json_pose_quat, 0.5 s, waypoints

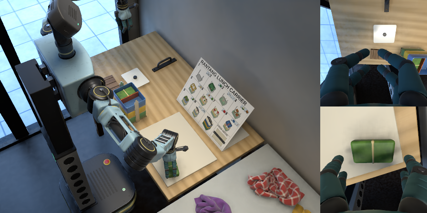R 286 -403 875, 0 0 -100, -37 -93 0, 112, tips 19 -65 131, 19 65 131, -19 65 131, -19 -66 131. L 465 303 1147, 0 0 -100, 2 -100 0, 14, tips 19 15 131, 19 -15 131, -19 -15 131, -19 15 131. Base. Camera -182 -1055 2312, 34 53 -78, 84 -54 0
{"right": {"position": [0.286, -0.403, 0.875], "rotation": [0.001, -0.982, 0.191, -0.001], "gripper": 0.112, "thumb": [0.019, -0.065, 0.131], "index": [0.019, 0.065, 0.131], "middle": [-0.019, 0.065, 0.131], "ring": [-0.019, -0.066, 0.131]}, "left": {"position": [0.465, 0.303, 1.147], "rotation": [0.001, -1.000, -0.008, 0.000], "gripper": 0.014, "thumb": [0.019, 0.015, 0.131], "index": [0.019, -0.015, 0.131], "middle": [-0.019, -0.015, 0.131], "ring": [-0.019, 0.015, 0.131]}, "base": [0.000, 0.000, 0.000]}

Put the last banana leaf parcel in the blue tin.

{"right": {"position": [0.287, -0.402, 0.835], "rotation": [0.001, -0.982, 0.187, 0.000], "middle": [-0.019, 0.065, 0.132], "ring": [-0.019, -0.065, 0.132]}}
